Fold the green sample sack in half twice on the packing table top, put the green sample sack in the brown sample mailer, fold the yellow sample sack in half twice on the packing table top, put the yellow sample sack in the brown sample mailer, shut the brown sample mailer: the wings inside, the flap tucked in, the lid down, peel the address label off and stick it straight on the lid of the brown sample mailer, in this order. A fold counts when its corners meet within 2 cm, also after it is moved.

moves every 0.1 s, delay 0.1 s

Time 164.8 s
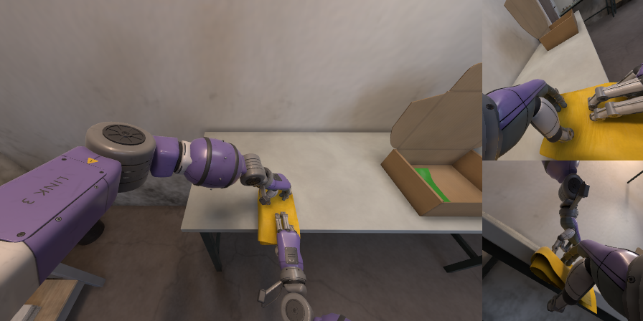C546 R531649311504567574504425567080t515499624i524594625m506595625r490540566e580604213 L531640335500600500409500459044t515483624i524424625m506424626r490460566e448555303 E500546

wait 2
Li500500501
Rt500502500i500497500m500497500 Lm501499500
R500499499t500505500i500495500m500495500
R500498498i500495500m500495500 Li499499500
R500498498t500504500i500495500m500495500 Li499499499
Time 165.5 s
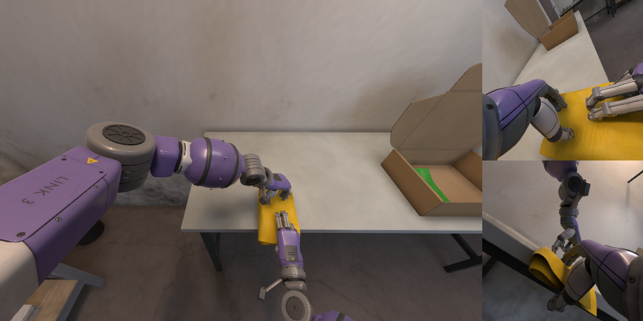C546 R532648311504567574504425567075t515501624i524591625m506592625r490540566e580604213 L531640335500600500409500459044t515483624i524424626m507423625r490460566e448555303 E500546

R500498498t500504500i500495500m500495500 Lt500499500
R500498498t500504500i500495500m500495500 Lm499500500
R500497498t500504500i500495500m500495500
R500497498t500504500i500495500m500495500
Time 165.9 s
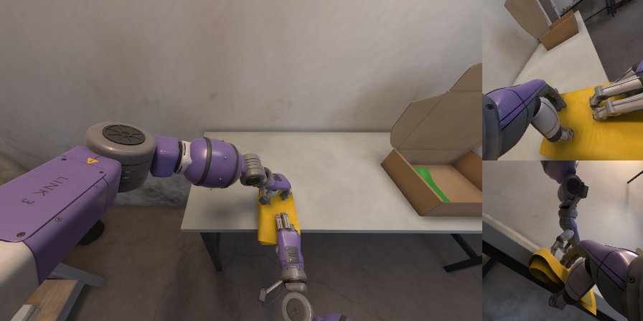C546 R532648310504567574504425567064t515506624i524585625m506586625r490540566e580603212 L531640335500600500409500459044t515483624i523424625m507423625r490460566e448555303 E500546

R500498498t500504500i500495500m500495500 Li501500500
R499498498t500504500i500495500m500495500
R499498498t500504500i500495500m500495500
R500498497t500504500i500495500m500495500 Lt499500500
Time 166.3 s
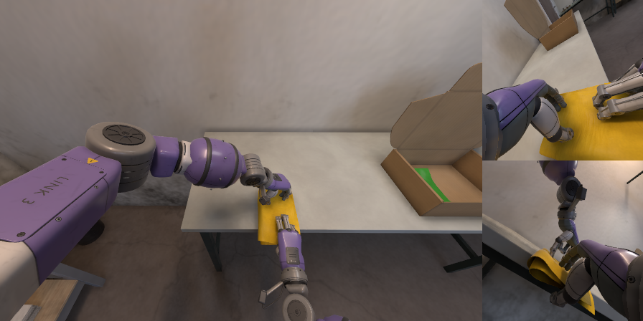C546 R532646309504567574504425567054t515511624i524579625m506580625r490540566e581603211 L531640335500600500409500459044t515483624i524424625m506423625r490460566e448555303 E500546

R500498497t500504500i500495500m500495500
R500497498t500504500i500495500m500495500
R500497499t500505500i500495500m500495500 Lt500501500
R500498498t500505500i500495500m500495500
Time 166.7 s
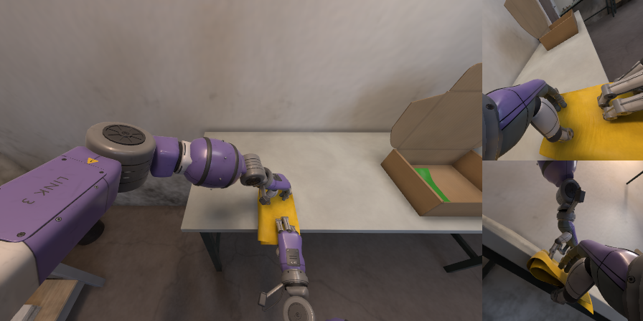C546 R531645308504567574504426567043t515515624i524573625m506574625r490540566e581603211 L531640335500600500409500459044t515483624i524424625m506423625r490460566e448555303 E500546

R500498498t500505500i500495500m500495500
R500498498t500505500i500495500m500495500
R500498498t500505500i500495500m500495500 Lm501501500
R500498498t500505500i500495500m500495500 Lt501500500
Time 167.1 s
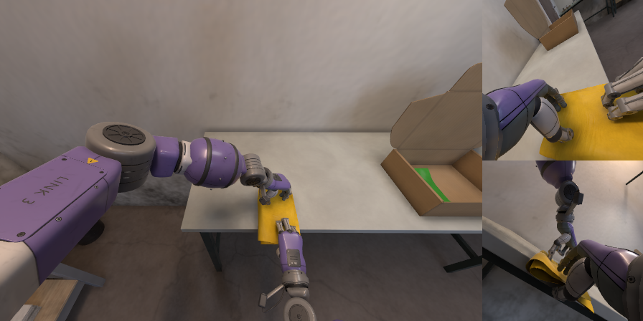C546 R531644308504567574504425567031t515521625i524567625m506567625r490540566e582602210 L531640335500600500409500459044t515483624i524424625m506423625r490460566e448555303 E500546

R500497498t500505500i500495500m500495500
R500497498t500505500i500495500m500495500 Li499500501
R500498498t500505500i500494500m500495500
R500499498t500505500i500494500m500495500 Lm499500500
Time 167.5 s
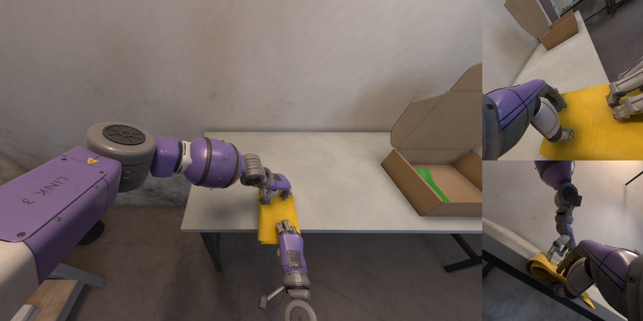C546 R531643307504567574504426567019t515527625i524561626m506561625r490540566e582602209 L531640335500600500409500459044t515483624i524424625m507424625r490460566e448555303 E500546

R500499498t500505500i500494500m500495500
R500499498t500505500i500493500m500495500
R499499497t499506500i500492499m500495500
R499499497t499506500i499491498m500494500 Li500499499
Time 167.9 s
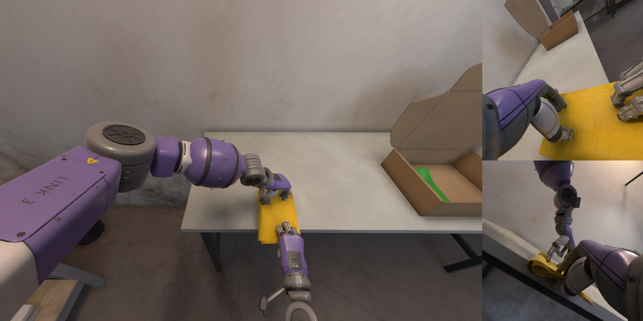C546 R531643306504567574504425566008t516533625i524556627m506556626r490540566e583601208 L531640335500600500409500459044t515483624i523424626m506424625r490460566e448555303 E500546

Rt500506499i499494498m500493499
R500501498t500508499m500492498 Lt499499500
R500501498t500505499i498495499m500496498 L499501501i501499500
Rt501512496i497492497m499493496r500500499 Lm500499501
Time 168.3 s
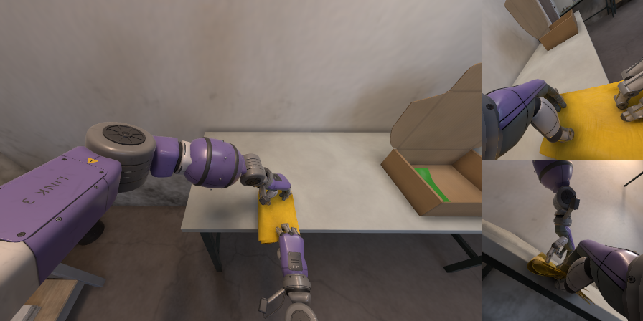C546 R531642305504566575504425566003t515534625i525552626m507553627r490540566e583601208 L531640335500600500409500459044t516483624i523424625m506424625r490460566e448555303 E500546

Rt501519494i496489496m498489495r500500497
Rt502522492i496486495m498487494 Lt499500500
Rr500500497
Rr500500497
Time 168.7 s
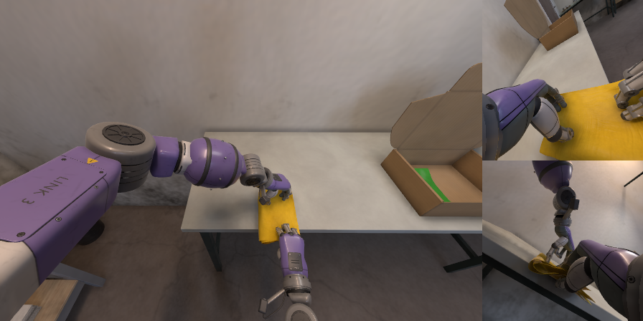C546 R531642305504566575504425566001t515537625i525552626m506553627r490540564e583601208 L531640335500600500409500459044t515482624i524424625m506424625r490460566e448555303 E500546

hold
Rr500500497
Rr500501497
L500497501i499499501
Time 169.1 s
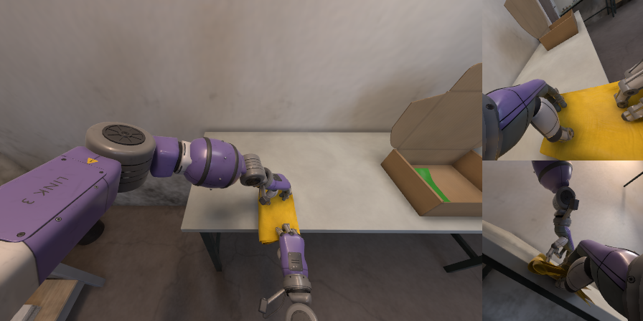C546 R531641305504566575504425566000t515537625i526552626m506552627r490541561e583601208 L531640335500600500409500459043t515482624i524424625m506424625r490460566e448555303 E500546

Rr500501497 L499491501
L498481501500499500500
Rr500501498 L495474501500498500500i500501499m500500499
L483473501499494499500e477481502
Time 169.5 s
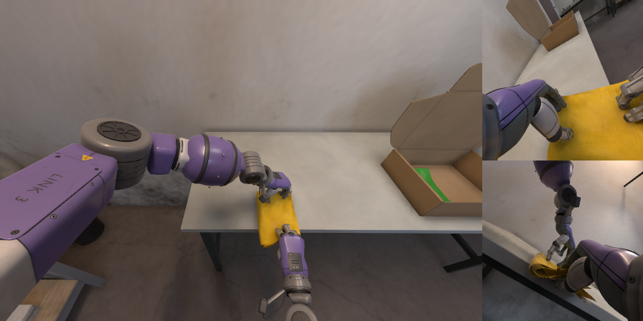C546 R531641305504566575504425566000t514536625i525550626m506552627r490542557e583601208 L531636335500600500409500459044t515482624i523423626m506423626r490460566e447553303 E500546

Rr500501499 L470475502498490498500e465483498
L459477502497487497500e454487493
L452478502497484497500e449490488
R500499500498500500500 L450481501497483497500e449493484
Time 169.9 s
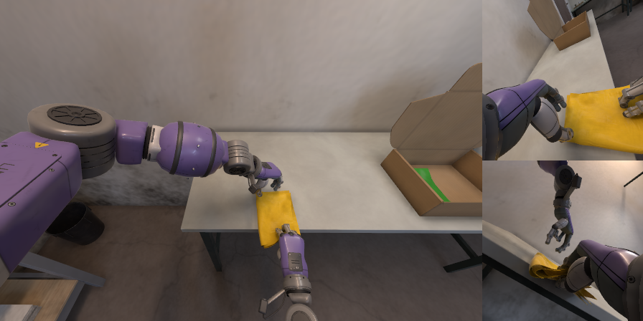C546 R531641305504566575504425566000t514536625i525550626m506552627r490543556e583601208 L519626335503600498415502447044t515482624i523424625m506423625r490460566e433546303 E500546

R500493501 L449481501497483497500e451493480
R500484503497501500500 L450484499497484497500e454494478
R501476505496501500500 L449484499497484497500e455493474
R501469509494500500500 L448486498497484497500e459493472
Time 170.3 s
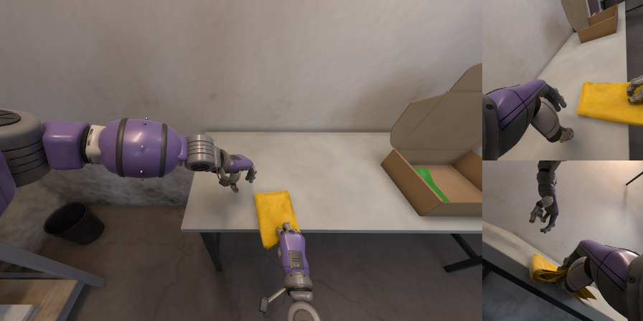C546 R531638305504568573504427568000t514537625i525548625m506551627r490543556e583601207 L498617335509600496431503428044t515482624i523424625m506423625r490460566e412543294 E500546

R501463513493500501500 L449484499497484497500
R502460518492500501500 L449486498497484498500
R502457522491500500500e505504528 L449485499497483498500
R501457526490500500500e504506541 L448485499497483497500
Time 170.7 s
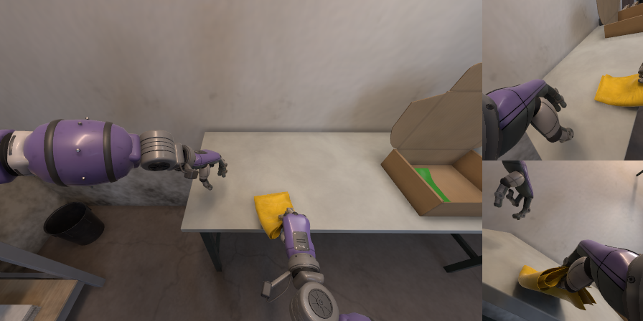C546 R532624310504575566505434575000t514537625i525548625m506551627r490543556e585600209 L477611334514599495450503413044t515482624i523424625m506423625r490460566e395540281 E500546

R501460529490500500500e500507549 L451486499497484497500
R501462532490500501500e495506554 L461489499497488498500
R501463532490499501500e491503557 L474493499498492499500
R499461530491499501500e488500559 L486496500499495499500
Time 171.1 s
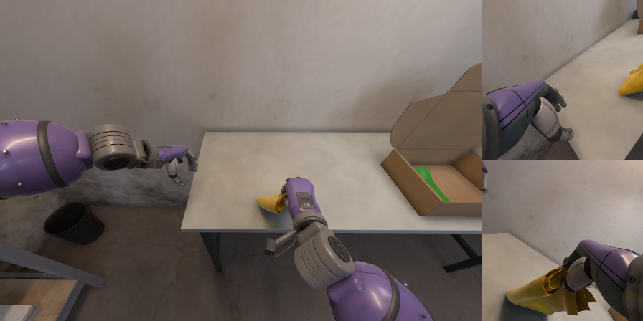C546 R532607322504584555505445584000t514537625i525548625m506551627r490543556e585603229 L457605334519598495471501404044t515482624i523424625m506423625r490460566e384537267 E500546

R495461527492499500500e484496560
R491459524494499500500
R489457523495498500500
R488459522496498500500
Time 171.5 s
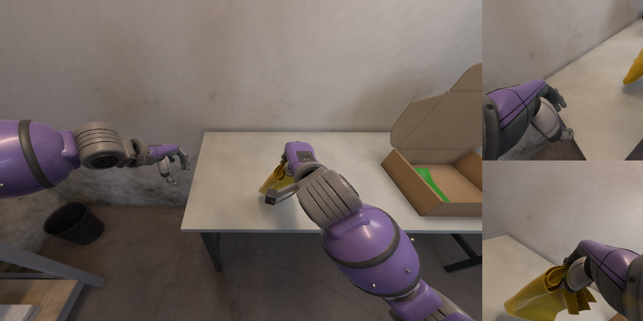C546 R530590333502589545504455589000t514537625i525548625m506551627r490543556e578602253 L453604334521598495475500403044t515482624i523424625m506423625r490460566e382537264 E500546

R487463523496498500500
R484472528496498501500
R480483534497498501500
R477490539497499500500
